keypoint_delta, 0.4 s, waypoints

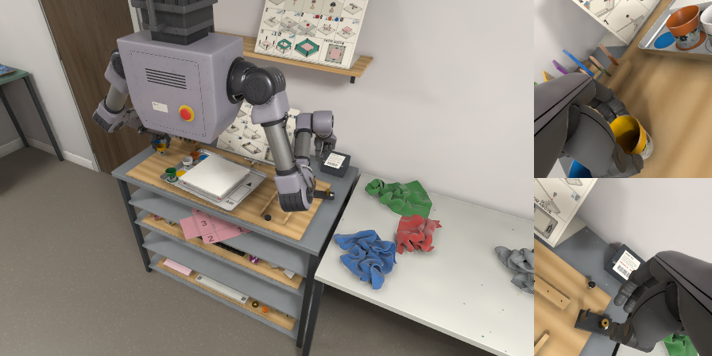R 231 767 1146, -4 100 -8, 39 9 92, 21, tips 15 29 124, 22 65 125, 5 65 125, -11 40 66, -27 38 59. L -539 964 1499, 0 100 1, -84 1 -55, 43, tips 15 -17 125, 23 -76 126, 5 -74 126, -11 -40 66, -27 -37 59. Base. Camera 1019, 1 61 79, 100 -2 0

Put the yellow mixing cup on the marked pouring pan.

R500500500502500504498500496t500500500i500501500m500500500r500500500l500500500 L500500500514500509486500491t500493499i499505500m500505498r500501500l500500499
